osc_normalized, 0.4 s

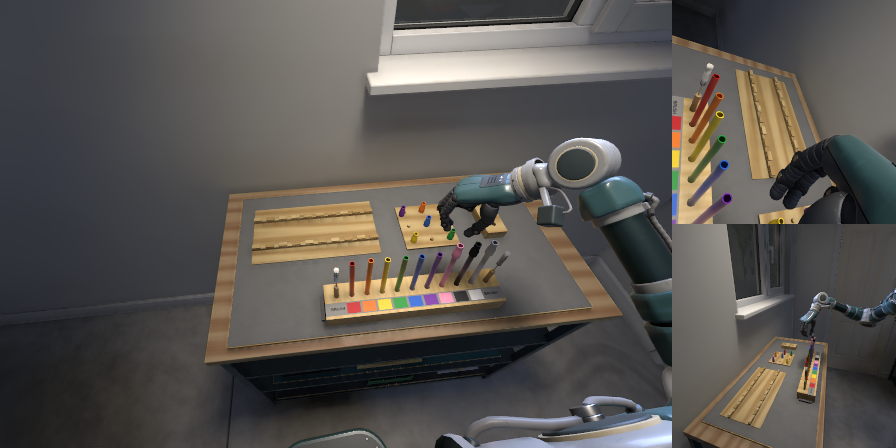R 437 -320 242, -2 4 -100, 65 76 2, 23, tips 15 27 124, 23 66 125, 7 66 125, -10 40 65, -22 40 58. Base. Head -10 52. Camera 124 -19 717, 61 -10 -79, -17 -98 0

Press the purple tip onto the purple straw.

[0.523, 0.023, -0.267, -0.015, -0.002, 0.001, 0.51, 0.000, 0.000, 0.000, 0.000, 0.000, 0.000, 0.000, 0.000, 0.000, 0.000, 0.002, 0.009, 0.006, -0.004, 0.009, 0.000, 0.000, 0.000, 0.000, 0.000]
